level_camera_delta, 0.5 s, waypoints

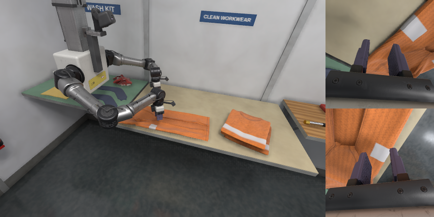R 5 655 855, 7 100 0, 29 -2 -96, 36. L -21 625 1141, 7 100 0, 29 -2 -96, 36. Base. Camera 1555, 3 57 82, 100 -5 0

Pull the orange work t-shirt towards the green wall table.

R583509452502555485500 L660536403502555486500 B500500500
